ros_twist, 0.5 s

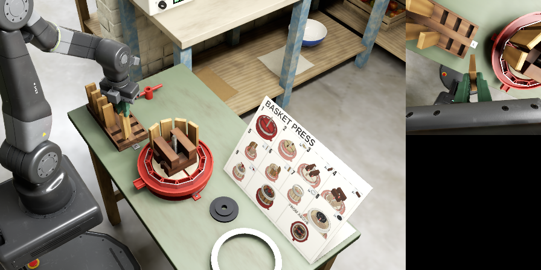R 369 76 208, 0 1 -100, 53 -85 -1, 11. Base. Camera -5 -865 1210, 39 54 -75, 82 -58 1

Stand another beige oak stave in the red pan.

twist: {linear: {x: 0.041, y: -0.173, z: -0.005}, angular: {x: 0.01, y: 0.00, z: 0.39}}
gripper: {position: 0.000}
cmd_vel: {linear: {x: 0.000, y: 0.000}, angular: {z: 0.000}}
